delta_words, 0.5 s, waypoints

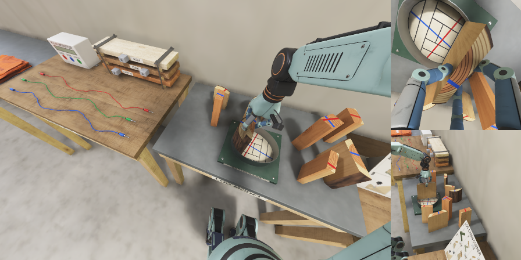R 227 443 324, -5 100 3, -92 -5 39, 37, tips 0 -14 148, 26 20 147, -26 20 147. Base. Camera 1417, 0 83 56, 100 0 0

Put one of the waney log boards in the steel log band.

R down 12 tipaway 0 close 15t500524486i496484496m506483496
